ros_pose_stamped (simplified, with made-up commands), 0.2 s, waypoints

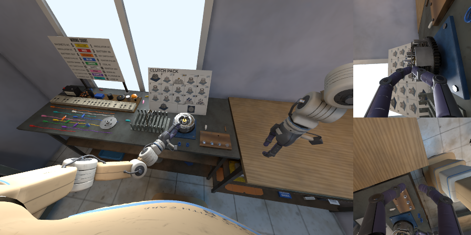R 362 -324 992, 0 0 -100, -92 39 0, 27, tips 0 -22 146, 0 22 146. L 500 56 891, 87 -49 -5, -5 1 -100, 0, tips 0 6 144, 0 -7 146. Base. Head 8 49. Camera 94 9 1441, 64 9 -76, 14 -99 0
right_pose: {position: {x: 0.3616, y: -0.3238, z: 0.9920}, orientation: {x: -0.554, y: 0.832, z: 0.001, w: 0.001}}
right_gripper: {position: 0.0273}
right_thumb: {thumb_x: 0.0000, thumb_y: -0.0222, thumb_z: 0.1458}
right_index: {index_x: 0.0000, index_y: 0.0217, index_z: 0.1465}
left_pose: {position: {x: 0.4997, y: 0.0557, z: 0.8914}, orientation: {x: -0.369, y: 0.623, z: -0.597, w: 0.345}}
left_gripper: {position: 0.0000}
left_thumb: {thumb_x: 0.0000, thumb_y: 0.0060, thumb_z: 0.1444}
left_index: {index_x: 0.0000, index_y: -0.0067, index_z: 0.1455}
base: {forward: 0.0000, left: 0.0000, turn_left: 0.000}
head: {pan: 0.138, tilt: 0.859}

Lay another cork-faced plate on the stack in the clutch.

right_pose: {position: {x: 0.3615, y: -0.3237, z: 0.9921}, orientation: {x: -0.555, y: 0.832, z: 0.001, w: 0.001}}
right_gripper: {position: 0.0276}
right_thumb: {thumb_x: 0.0000, thumb_y: -0.0213, thumb_z: 0.1453}
right_index: {index_x: 0.0000, index_y: 0.0219, index_z: 0.1463}
left_pose: {position: {x: 0.4999, y: 0.0557, z: 0.8843}, orientation: {x: -0.369, y: 0.623, z: -0.597, w: 0.345}}
left_thumb: {thumb_x: 0.0000, thumb_y: -0.0190, thumb_z: 0.1284}
left_index: {index_x: 0.0000, index_y: 0.0328, index_z: 0.1151}
head: {pan: 0.135, tilt: 0.860}
